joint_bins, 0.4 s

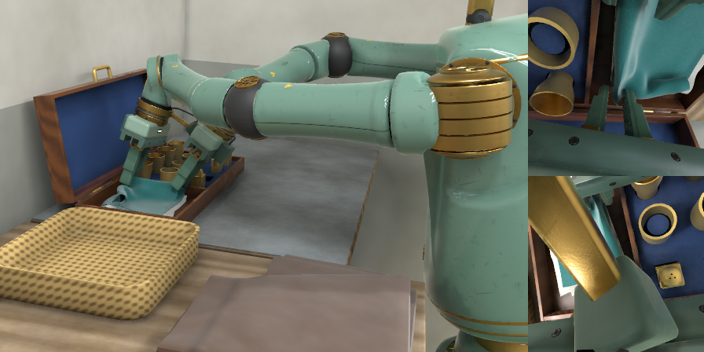R joints 107 8 -101 86 -137 72 -118, 619 57 49, 49 22 -84, 14 -97 -18, 26. L joints 96 -4 -71 35 84 -108 -101, 720 79 47, 26 21 -94, -15 97 17, 20. Torso joints 199. Base. Camera 64 1033 411, 35 -89 -29, -92 -38 5

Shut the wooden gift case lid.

132 128 128 131 130 132 127 60 129 132 131 136 132 122 133 53 128 128 128 128
